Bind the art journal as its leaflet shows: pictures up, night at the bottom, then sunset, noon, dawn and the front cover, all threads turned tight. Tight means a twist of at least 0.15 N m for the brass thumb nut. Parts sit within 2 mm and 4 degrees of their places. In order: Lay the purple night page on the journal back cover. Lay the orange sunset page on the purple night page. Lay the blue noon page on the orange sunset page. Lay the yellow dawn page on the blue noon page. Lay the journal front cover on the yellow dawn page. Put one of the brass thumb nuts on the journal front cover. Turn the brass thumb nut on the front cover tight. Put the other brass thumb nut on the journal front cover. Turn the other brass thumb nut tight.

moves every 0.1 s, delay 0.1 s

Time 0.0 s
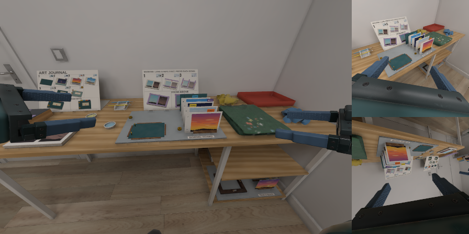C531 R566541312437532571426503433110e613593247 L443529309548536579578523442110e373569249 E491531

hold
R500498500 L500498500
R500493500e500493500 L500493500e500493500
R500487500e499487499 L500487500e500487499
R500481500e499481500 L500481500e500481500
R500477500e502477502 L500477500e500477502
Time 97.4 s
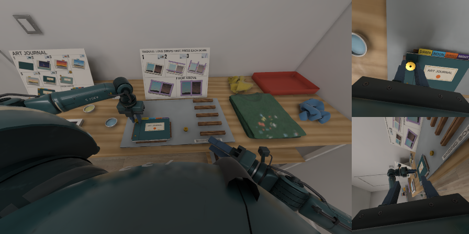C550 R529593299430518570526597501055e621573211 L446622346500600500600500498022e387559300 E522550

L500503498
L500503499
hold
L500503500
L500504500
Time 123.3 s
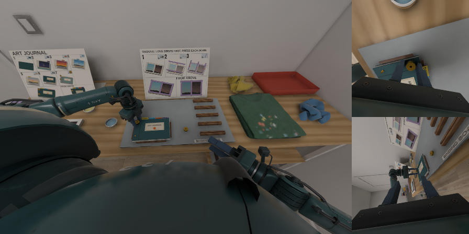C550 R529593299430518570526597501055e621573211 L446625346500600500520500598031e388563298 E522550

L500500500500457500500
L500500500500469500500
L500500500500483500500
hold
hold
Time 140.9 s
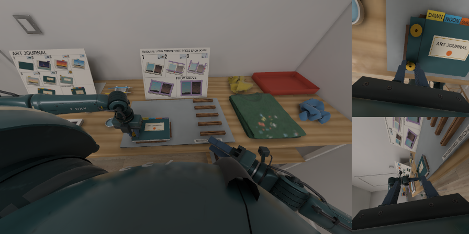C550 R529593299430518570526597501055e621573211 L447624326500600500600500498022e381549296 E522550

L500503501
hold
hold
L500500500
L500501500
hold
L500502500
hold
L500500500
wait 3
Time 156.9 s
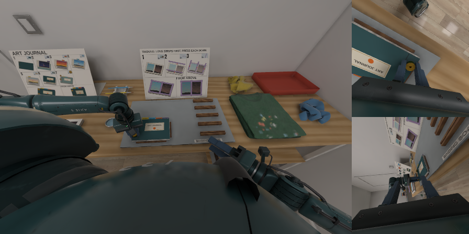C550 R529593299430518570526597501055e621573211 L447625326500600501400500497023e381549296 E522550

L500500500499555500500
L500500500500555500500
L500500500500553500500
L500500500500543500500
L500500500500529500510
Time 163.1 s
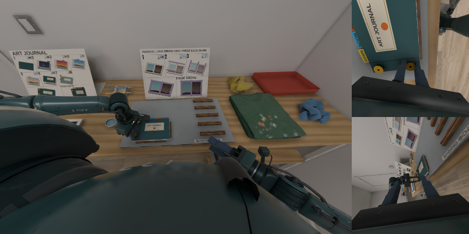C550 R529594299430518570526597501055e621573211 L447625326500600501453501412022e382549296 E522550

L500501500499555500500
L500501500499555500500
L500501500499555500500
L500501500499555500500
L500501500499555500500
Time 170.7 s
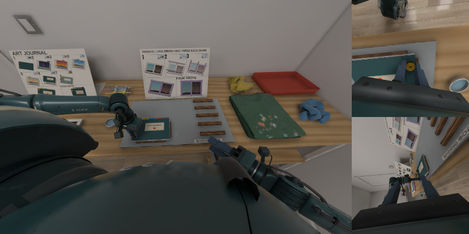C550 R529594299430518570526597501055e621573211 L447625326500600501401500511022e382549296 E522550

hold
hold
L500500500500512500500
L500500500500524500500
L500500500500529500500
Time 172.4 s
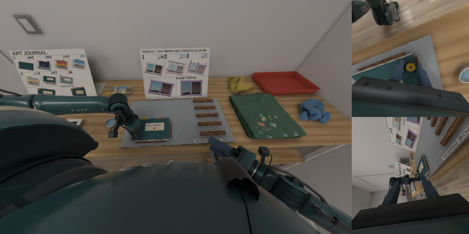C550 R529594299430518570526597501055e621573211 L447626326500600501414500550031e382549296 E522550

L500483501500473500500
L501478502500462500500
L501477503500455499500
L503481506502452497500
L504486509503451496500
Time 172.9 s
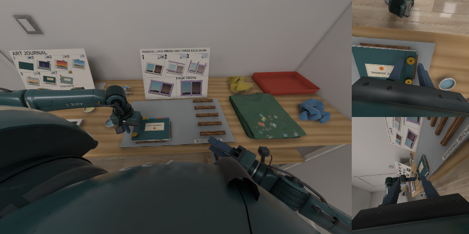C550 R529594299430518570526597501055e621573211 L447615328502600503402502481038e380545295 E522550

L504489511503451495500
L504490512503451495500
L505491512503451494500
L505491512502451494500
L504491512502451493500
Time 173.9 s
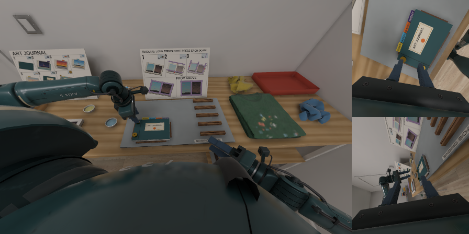C550 R529594299430518570526597501055e621573211 L452604340509598520541515410038e381545296 E522550

L504491512501453488500e502498503
L503492511501456489500
L502493509501465491500
L502495506501475494500
L501497503501486497500
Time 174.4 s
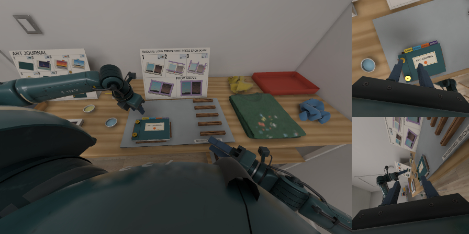C550 R529594299430518570526597501055e621573211 L454600346509595529594501466038e382545297 E522550

hold
hold
hold
hold
hold
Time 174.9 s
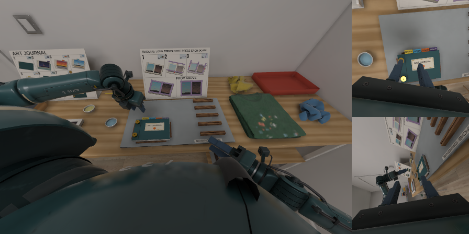C550 R529593299430518570526597501055e621573211 L454599346508595530596500473038e382545297 E522550

hold
hold
hold
hold
hold
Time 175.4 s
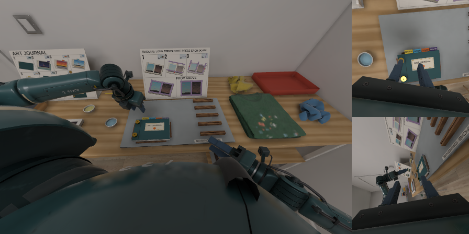C550 R529593299430518570526597501055e621573211 L454599346508595530596500473038e382545297 E522550

done
